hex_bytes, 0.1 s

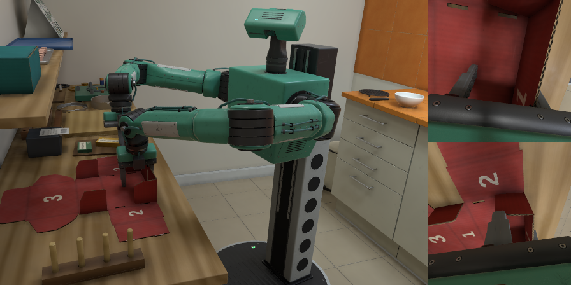R -278 451 1145, 7 97 -22, 94 1 35, 0. L -220 521 1057, -7 97 23, 94 -2 35, 70. Base. Camera 538, 1 34 94, 100 -4 0

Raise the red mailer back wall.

7F16DB81987681D7FFFFF8008008008008008005D4800800800
